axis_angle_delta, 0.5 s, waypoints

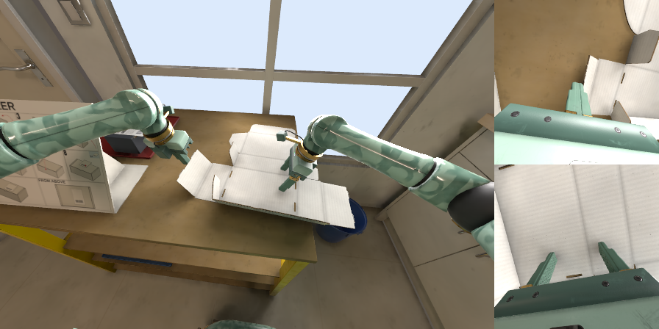R 563 -72 817, 3 35 -94, 100 -9 0, 79. L 552 250 872, 23 -14 -96, -14 -98 11, 0. Base. Camera 198 10 1251, 69 8 -72, 11 -99 0

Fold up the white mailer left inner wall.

right position: -0.1 0.2 -1.3; rotation: -0.37 0.14 0.92 0.5; gripper: 8.0
left position: -0.5 -5.6 -0.1; rotation: -0.97 0.05 -0.24 8.0
base: 0.0 0.0 0.0
